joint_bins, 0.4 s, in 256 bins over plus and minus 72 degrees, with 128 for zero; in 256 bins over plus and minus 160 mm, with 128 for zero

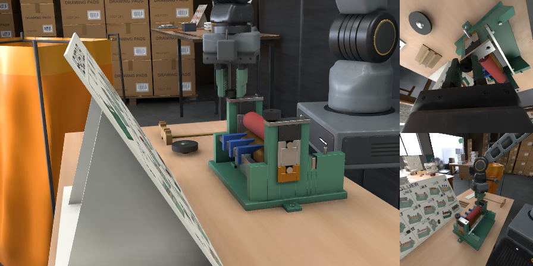R joints -31 11 119 0 50 142, 381 196 151, 0 0 -100, -94 34 0, 23. Torso joints 462. Base. Camera 490 1069 297, -5 -97 -25, -100 6 -3

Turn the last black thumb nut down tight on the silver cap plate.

128 128 128 128 128 128 94 128 128 128 128
